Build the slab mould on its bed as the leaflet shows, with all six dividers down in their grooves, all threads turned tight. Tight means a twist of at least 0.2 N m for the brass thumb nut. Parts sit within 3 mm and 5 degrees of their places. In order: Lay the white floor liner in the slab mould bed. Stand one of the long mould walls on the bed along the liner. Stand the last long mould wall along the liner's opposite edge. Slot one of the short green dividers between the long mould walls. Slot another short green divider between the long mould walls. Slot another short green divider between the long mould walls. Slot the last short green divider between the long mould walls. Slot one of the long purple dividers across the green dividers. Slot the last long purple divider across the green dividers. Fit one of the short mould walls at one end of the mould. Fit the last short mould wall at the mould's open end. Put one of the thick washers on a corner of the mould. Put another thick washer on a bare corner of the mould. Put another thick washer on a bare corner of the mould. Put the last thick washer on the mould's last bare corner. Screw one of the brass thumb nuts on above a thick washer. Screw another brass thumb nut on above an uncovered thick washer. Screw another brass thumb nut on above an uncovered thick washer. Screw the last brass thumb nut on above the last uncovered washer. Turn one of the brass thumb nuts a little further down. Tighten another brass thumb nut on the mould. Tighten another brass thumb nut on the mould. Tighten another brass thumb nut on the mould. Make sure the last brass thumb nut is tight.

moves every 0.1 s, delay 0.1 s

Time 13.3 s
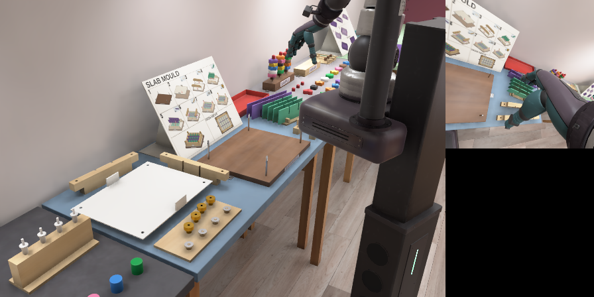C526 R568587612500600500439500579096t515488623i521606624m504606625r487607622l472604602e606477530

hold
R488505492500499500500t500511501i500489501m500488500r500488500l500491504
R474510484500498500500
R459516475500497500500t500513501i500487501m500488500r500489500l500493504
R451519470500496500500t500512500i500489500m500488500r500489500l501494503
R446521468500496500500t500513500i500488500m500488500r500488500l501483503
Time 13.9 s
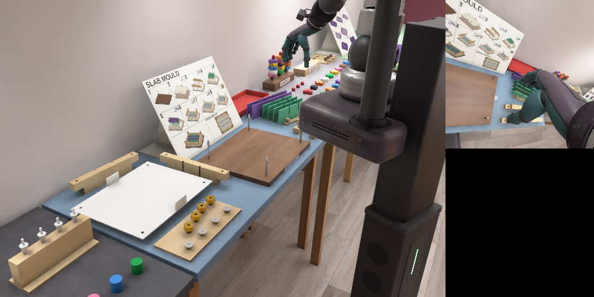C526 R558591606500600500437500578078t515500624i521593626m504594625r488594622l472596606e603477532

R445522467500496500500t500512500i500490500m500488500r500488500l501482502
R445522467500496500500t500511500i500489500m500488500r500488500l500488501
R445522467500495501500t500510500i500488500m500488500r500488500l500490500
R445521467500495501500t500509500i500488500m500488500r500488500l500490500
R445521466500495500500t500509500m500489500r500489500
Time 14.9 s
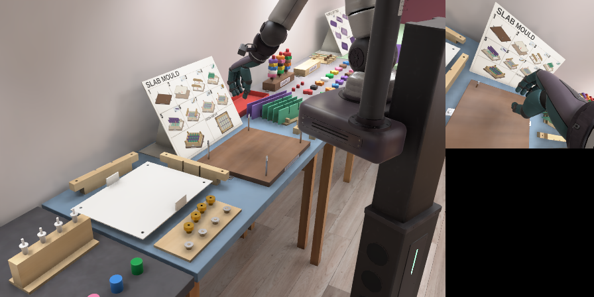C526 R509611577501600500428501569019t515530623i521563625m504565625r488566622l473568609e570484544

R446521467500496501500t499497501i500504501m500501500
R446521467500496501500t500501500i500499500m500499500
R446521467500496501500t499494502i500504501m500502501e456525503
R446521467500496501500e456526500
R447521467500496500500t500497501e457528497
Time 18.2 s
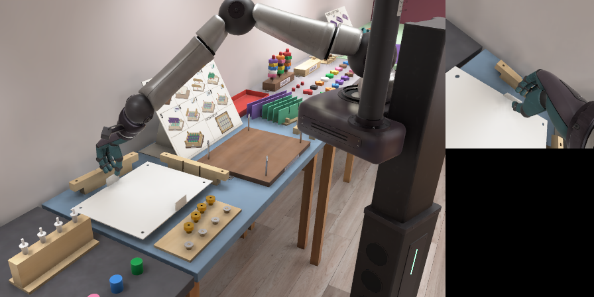C526 R420651522500600501413500549023t515528624i521565625m504565625r488566622l473568609e510542530

R501516501
R502514501
R502510500
hold
hold
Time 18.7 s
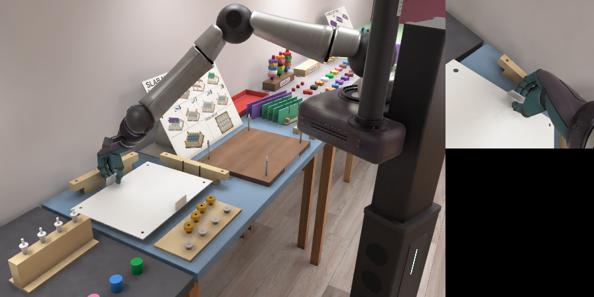C526 R420656523500600501413500549023t515528624i521565625m504565625r488566622l473568609e509546530

hold
Rt500505500i500495500m500495500r500494500l500495500
hold
Rt500505500i500495500m500494500r500494500l500495500
Rt500504500i500495500m500494500r500494500l500495500
Rt500504500i500495500m500495500r500494500l500495500
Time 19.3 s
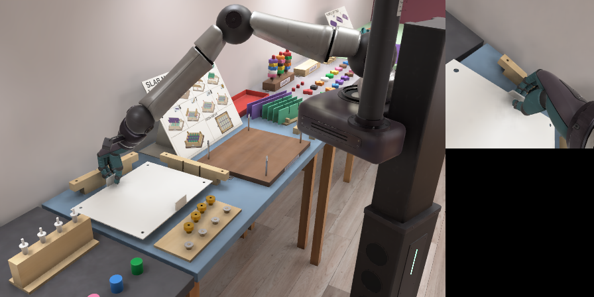C526 R420656522500600501413500549011t515534624i521560625m504559626r487559622l473562609e509546529

Rt500504500i500495500m500494500r500494500l500495500
Rt500504500i500494500m500494500r500494500l500495500
Rt500505500i500495500m500494500l500495500
Rt500502500m500498499r500499499l500494500
Rt500506498i500498499r500498499l500494500
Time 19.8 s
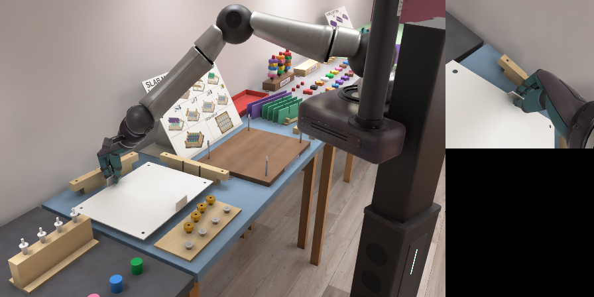C526 R419656522500600501413500549002t515537625i521553626m504553626r487552622l472553609e509546529

Rt501512495i499496497m500497497r500497499
Rt501515494i499494497m500496498r501498499
Rr501497499
Ri500493498m501495498l500499500
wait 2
R501498500499500499500
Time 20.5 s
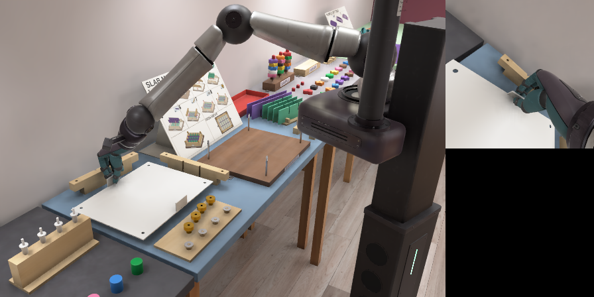C526 R420656522500600501413500549000t515539624i521553625m504553626r487552622l472549609e509546529

R500497501497500496500
R500496502495500491500
R499495502492501487500
R498494501490501483500
R498494501489500481500
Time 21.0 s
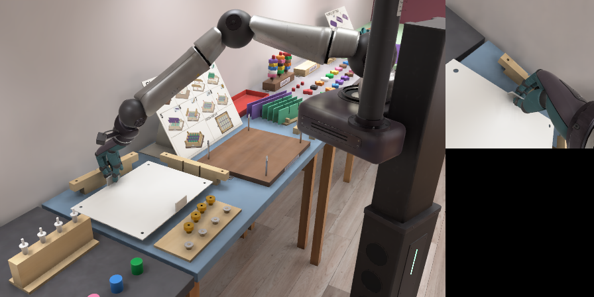C526 R419655523514599493415516549000t515538624i521553625m504553625r488551622l472549609e510552535

R499493501488500481500
R501487501490499485500
R502481501493500490500
R502476500496500494500
R502475500
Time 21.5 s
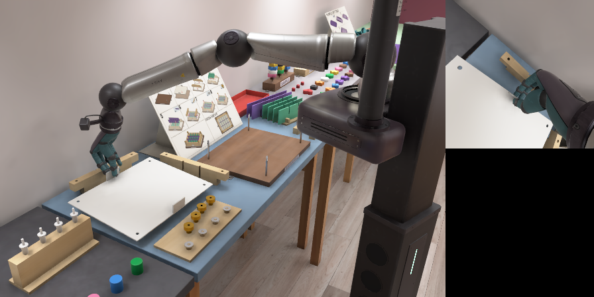C526 R419650523534592481420539546002t516537624i521553626m504553625r488550621l472549609e509562533

R502481500
R502489500
hold
hold
hold
hold
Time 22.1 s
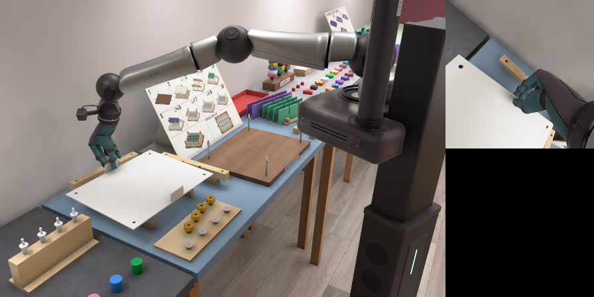C526 R419645523535592480421540546002t516536625i521553626m504553625r488550621l472549609e509559534

R503498500
Ri499494497m500496498r500499499
R503498500
hold
hold
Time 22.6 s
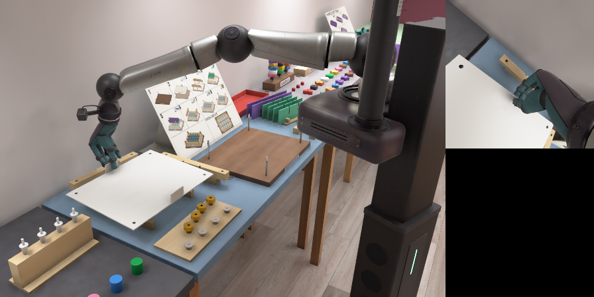C526 R419645523535592480421540546002t516537624i521554625m504553625r488550621l472549609e509559534

R503484500
R504470500
R511459505
R521461511499499499500e513459522
R533472518e520457532
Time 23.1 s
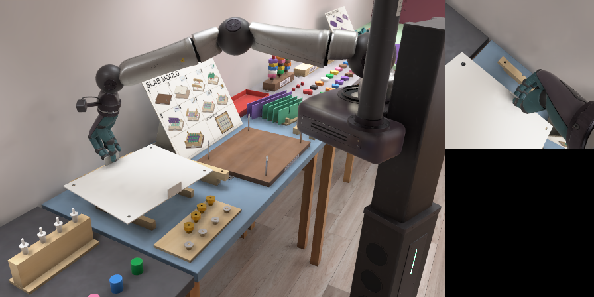C526 R422634524535592480420540545002t516537624i521554625m504553625r488549621l472549609e512549539

R541484523
R546495525
R547498527
R547500526499499498500t499516495m500496499
R547500527
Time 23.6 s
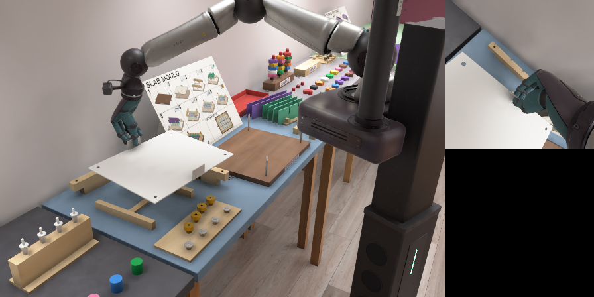C526 R441631536535591481420540545002t516537624i521554625m504553625r488549621l472549609e523533556

R546500527
R546500529499499499500e530480524
R544500530
R543500532
R542500533
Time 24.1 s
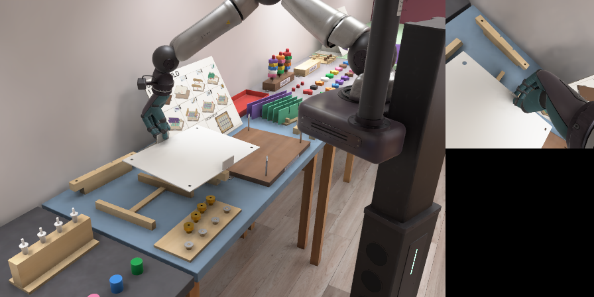C526 R458632547536591481420541544002t516537625i521555625m504554626r488549621l472549609e537524567

R541500535499499499500
R540501536498499498500
R538501537
R537501538e531495518
R536500538499499499500
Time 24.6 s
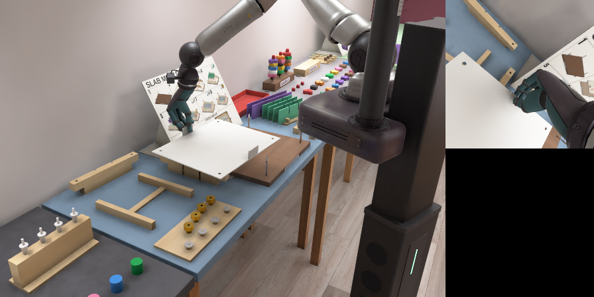C526 R477633565537591480420542542002t516537625i521555625m504554626r488549621l472549609e551520576

R536500539
R536501540
R535501541
R534501541499499499500
R533501541
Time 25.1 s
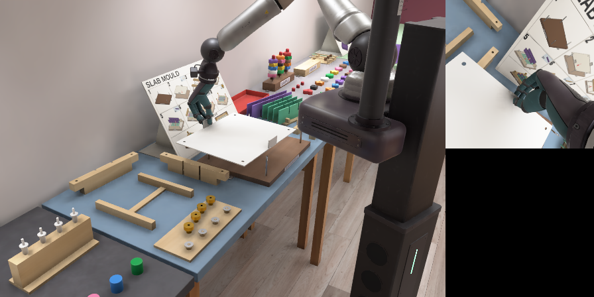C526 R490633582538590480420543541002t516537625i521555625m504554626r488549621l472549609e566520584

R532501541e529506512
R529500538t499516494
R525500532
R516500520
R508500510
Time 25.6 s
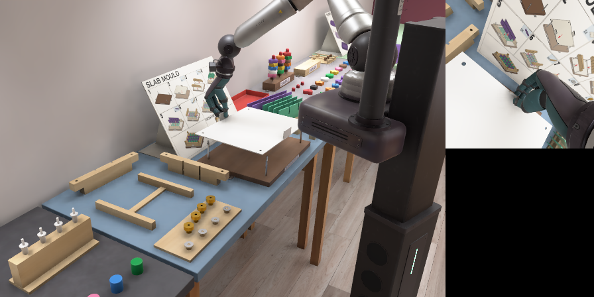C526 R502634599538590480419543541002t515537625i521555625m504554626r488549621l472549609e577523588

hold
hold
hold
hold
hold
